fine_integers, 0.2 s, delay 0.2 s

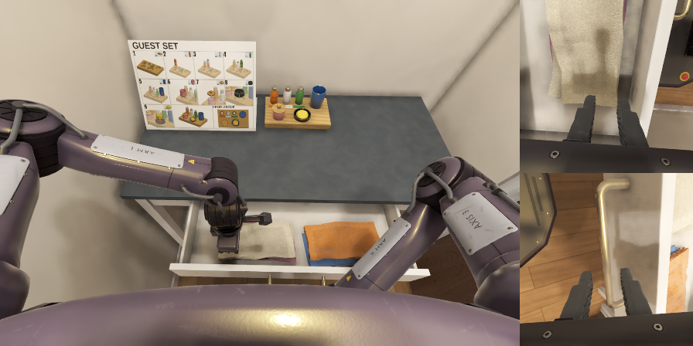R 192 -124 754, 48 -1 -88, 88 -2 48, 30. L 323 73 827, 0 0 -100, -100 2 0, 24. Base. Head 0 57. Camera 124 0 1487, 54 0 -84, 0 -100 0
19171,-12439,75414,19548,19193,4886,3038,32265,7323,82728,21923,-22471,-13,2364,0,0,0,15,10006

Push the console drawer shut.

20059,-12471,73878,19543,19195,4882,3038,32287,7311,82719,21925,-22470,-7,2364,-3,-5,1,27,10003
